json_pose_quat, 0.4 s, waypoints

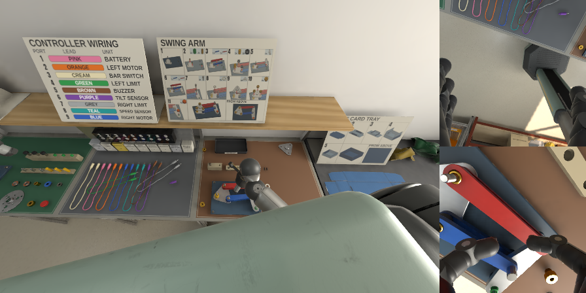R 353 -185 883, 10 -2 -99, 59 -80 8, 27, tips 0 -23 129, 23 103 129, 0 21 130, -23 98 133. L 361 427 1381, 0 0 -100, 0 -100 0, 126, tips 0 76 145, 23 -74 147, 0 -74 147, -23 -74 147. Base. Head -13 56. Camera 121 -16 1615, 55 -13 -83, -22 -97 0
{"right": {"position": [0.353, -0.185, 0.883], "rotation": [0.027, 0.948, 0.313, 0.044], "gripper": 0.027, "thumb": [0.000, -0.023, 0.129], "index": [0.023, 0.103, 0.129], "middle": [0.000, 0.021, 0.130], "ring": [-0.023, 0.098, 0.133]}, "left": {"position": [0.361, 0.427, 1.381], "rotation": [0.000, 1.000, 0.000, -0.001], "gripper": 0.126, "thumb": [0.000, 0.076, 0.145], "index": [0.023, -0.074, 0.147], "middle": [0.000, -0.074, 0.147], "ring": [-0.023, -0.074, 0.147]}, "base": [0.000, 0.000, 0.000], "head": [-0.227, 0.976]}

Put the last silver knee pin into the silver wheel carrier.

{"right": {"position": [0.481, -0.080, 0.869], "rotation": [0.031, 0.951, 0.305, 0.050], "index": [0.023, 0.102, 0.130], "ring": [-0.023, 0.102, 0.129]}, "left": {"position": [0.361, 0.429, 1.380]}, "head": [-0.225, 0.976]}
